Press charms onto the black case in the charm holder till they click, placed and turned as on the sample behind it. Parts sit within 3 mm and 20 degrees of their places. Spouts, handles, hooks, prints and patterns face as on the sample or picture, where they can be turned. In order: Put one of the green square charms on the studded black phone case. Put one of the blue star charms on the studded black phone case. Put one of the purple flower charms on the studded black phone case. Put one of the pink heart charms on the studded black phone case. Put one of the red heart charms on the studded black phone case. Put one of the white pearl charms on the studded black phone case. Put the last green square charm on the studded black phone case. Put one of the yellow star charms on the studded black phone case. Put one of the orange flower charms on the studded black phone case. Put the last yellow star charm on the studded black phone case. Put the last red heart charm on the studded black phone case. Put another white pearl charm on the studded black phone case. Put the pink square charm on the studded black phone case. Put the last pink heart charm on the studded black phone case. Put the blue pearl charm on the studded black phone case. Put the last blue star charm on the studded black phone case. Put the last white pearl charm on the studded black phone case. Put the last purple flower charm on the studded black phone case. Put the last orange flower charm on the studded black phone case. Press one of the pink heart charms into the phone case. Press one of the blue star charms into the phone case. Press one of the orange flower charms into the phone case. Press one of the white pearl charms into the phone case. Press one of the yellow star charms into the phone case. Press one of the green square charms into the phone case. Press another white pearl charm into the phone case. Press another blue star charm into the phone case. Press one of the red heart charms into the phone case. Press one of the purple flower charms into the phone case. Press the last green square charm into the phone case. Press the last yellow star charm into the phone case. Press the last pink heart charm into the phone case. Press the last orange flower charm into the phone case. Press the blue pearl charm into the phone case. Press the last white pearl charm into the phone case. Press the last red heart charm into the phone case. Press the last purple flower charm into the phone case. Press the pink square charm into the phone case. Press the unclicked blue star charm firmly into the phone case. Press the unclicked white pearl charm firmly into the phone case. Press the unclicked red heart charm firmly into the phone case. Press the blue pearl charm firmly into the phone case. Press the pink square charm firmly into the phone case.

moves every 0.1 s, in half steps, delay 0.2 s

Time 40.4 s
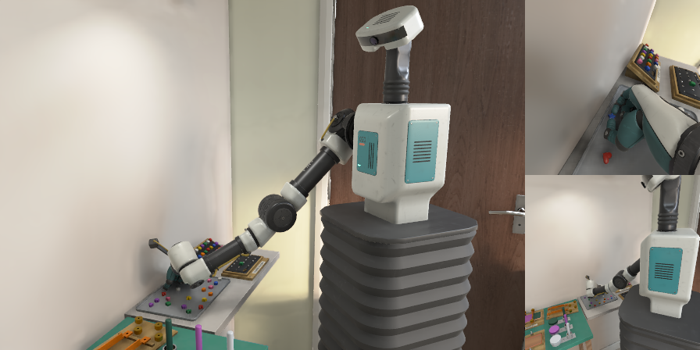C511 R422656563455588514522496597003t518533606i518558608m506543570r490541562l479540556e512585541

R502486499
R504482500
R510480502
R521480500
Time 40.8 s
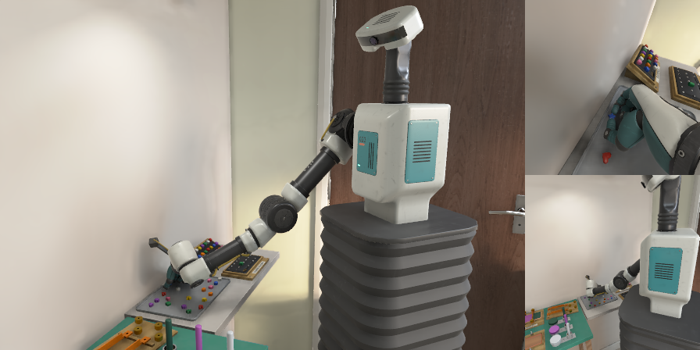C511 R422655563455588514522496597003t518533606i518558608m506543569r490541562l479540556e513586541

R532480501
R544482502
R554482503
R554484503
